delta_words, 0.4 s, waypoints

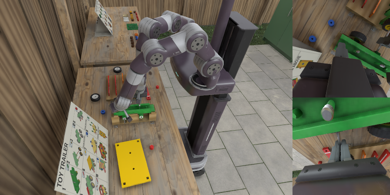R -26 868 884, -4 97 25, -99 0 -15, 7. L -150 814 753, -28 82 51, 88 0 48, 0. Base. Camera 1693, 2 69 72, 100 -3 0

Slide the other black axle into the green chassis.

R right 4 down 5 near 23 tipnear 4 tipright 1 open 40 L right 1 down 2 tipaway 0 B500500500
